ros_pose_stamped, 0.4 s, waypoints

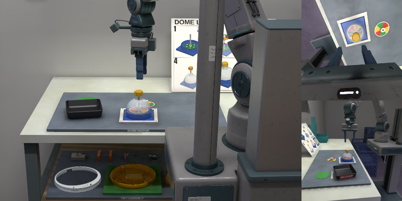R 455 273 171, -1 -1 -100, 97 -22 0, 51. Base. Camera -1091 332 627, 94 -5 -33, -5 -100 1
pose: {position: {x: 0.4552, y: 0.2727, z: 0.1712}, orientation: {x: 0.782, y: 0.624, z: -0.005, w: 0.001}}
gripper: {position: 0.0505}
base: {forward: 0.0000, left: 0.0000, turn_left: 0.000}

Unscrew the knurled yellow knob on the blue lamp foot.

pose: {position: {x: 0.4579, y: 0.2862, z: 0.1553}, orientation: {x: 0.826, y: 0.563, z: -0.003, w: -0.002}}
